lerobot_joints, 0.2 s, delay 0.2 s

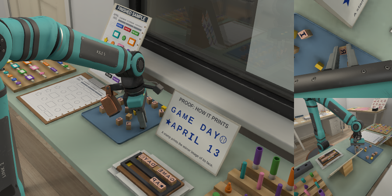R joints 3 -2 123 -14 53 -111, 602 -75 769, 10 -20 -97, -90 -43 0, 19. Camera -314 -647 1536, 72 44 -53, 53 -85 2
{"j1.pos": 3.3, "j2.pos": -1.8, "j3.pos": 123.2, "j4.pos": -14.1, "j5.pos": 53.0, "j6.pos": -110.7, "grip.pos": 17}

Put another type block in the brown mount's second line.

{"j1.pos": 3.3, "j2.pos": -2.4, "j3.pos": 122.3, "j4.pos": -13.9, "j5.pos": 54.4, "j6.pos": -111.2, "grip.pos": 0}
